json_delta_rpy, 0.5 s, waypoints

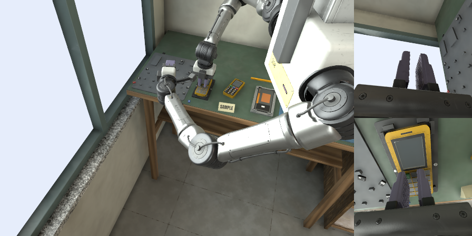R 261 -363 904, 0 0 -100, -93 37 0, 17. L 415 -314 1045, -12 -99 0, -1 0 -100, 14. Base. Camera 433 661 1787, -3 -67 -74, -100 4 1

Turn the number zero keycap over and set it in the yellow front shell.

{"right": {"position": {"x": 96.8, "y": -168.0, "z": 11.3}, "rotation": {"roll": -0.2, "pitch": -0.2, "yaw": 2.2}, "grip": 0.25}, "left": {"position": {"x": 0.3, "y": -0.4, "z": 0.5}, "rotation": {"roll": 0.1, "pitch": 0.0, "yaw": 0.0}}, "base": {"forward": -0.1, "left": -0.2, "turn_left": 0.0}}
